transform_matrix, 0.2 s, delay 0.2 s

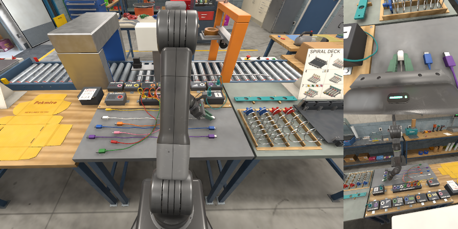R 481 -212 867, 0 -77 -64, -100 0 0, 17. Base. Head 0 45. Camera -87 0 1452, 71 0 -71, 0 -100 0
matrix: -0.002 -1.000 -0.004 0.481 -0.641 0.004 -0.768 -0.212 0.768 0.001 -0.641 0.867; gripper: 0.017
base: 0.000 0.000 0.000
head: 0.001 0.784

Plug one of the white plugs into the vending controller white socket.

matrix: -0.001 -1.000 -0.005 0.481 -0.673 0.004 -0.740 -0.203 0.740 0.003 -0.673 0.897; gripper: 0.000
